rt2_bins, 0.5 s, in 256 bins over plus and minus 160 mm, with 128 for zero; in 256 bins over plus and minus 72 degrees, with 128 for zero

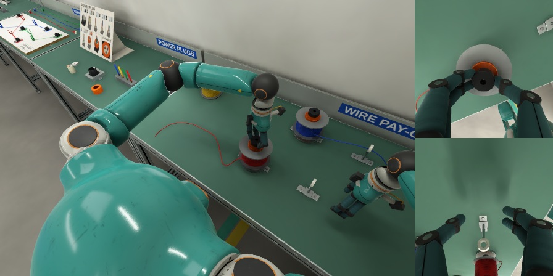R 484 -313 77, 0 22 -98, -100 -2 0, 66, tips 0 -42 146, 12 41 146, -12 41 147. L 484 -1 136, 2 3 -100, -55 -83 -4, 30, tips 0 24 145, 12 -22 146, -12 -23 146. Base. Camera 26 -237 744, 45 48 -76, 65 -75 -9

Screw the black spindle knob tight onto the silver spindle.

0 128 128 128 128 128 128 120 128 128 128 128 128 128 128 128 128 128 128 128 128 129 28 225 128 128 128 128 128 128 128 128 128 128 128 128
